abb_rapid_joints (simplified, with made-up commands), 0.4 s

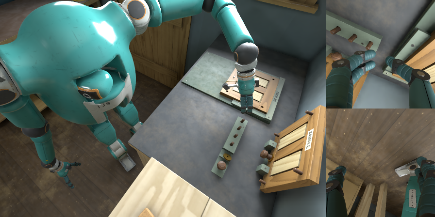R joints -9 6 41 30 -106 30 -72, -34 -403 358, 23 4 -97, -78 61 -16, 126, tips 0 -75 146, 12 74 147, -12 74 147. L joints 64 86 -60 106 75 -56 -21, 534 377 918, 45 -5 -89, -42 87 -25, 18, tips 0 18 145, 12 -17 147, -12 -17 147. Torso joints 469. Base. Camera 540 -124 1461, -39 39 -83, 72 70 -1
T_ROB_R: MoveAbsJ [-9.2,6.5,41.2,30.0,-105.8,30.4,-71.7], v10, fine, tool0;
T_ROB_R: g_MoveTo 126.1;
T_ROB_R: Set_thumb [0.0,-74.9,145.6];
T_ROB_R: Set_index [11.5,73.7,146.7];
T_ROB_R: Set_middle [-11.5,73.6,146.7];
T_ROB_L: MoveAbsJ [64.0,86.2,-59.6,105.5,75.3,-56.0,-20.6], v10, fine, tool0;
T_ROB_L: g_MoveTo 18.0;
T_ROB_L: Set_thumb [0.0,17.8,145.2];
T_ROB_L: Set_index [11.5,-17.4,146.8];
T_ROB_L: Set_middle [-11.5,-17.4,146.8];
Set_torso [469.4];
Set_base [0.0,0.0,0.0];

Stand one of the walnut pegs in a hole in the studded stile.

T_ROB_R: MoveAbsJ [-9.2,6.5,41.2,30.0,-105.7,30.4,-71.8], v10, fine, tool0;
T_ROB_L: MoveAbsJ [65.6,79.9,-59.6,102.4,72.1,-58.3,-12.5], v100, fine, tool0;
T_ROB_L: g_MoveTo 18.3;
T_ROB_L: Set_thumb [0.0,18.2,145.3];
T_ROB_L: Set_index [11.5,-17.3,146.1];
T_ROB_L: Set_middle [-11.5,-17.3,146.1];
Set_base [-0.1,0.0,0.0];
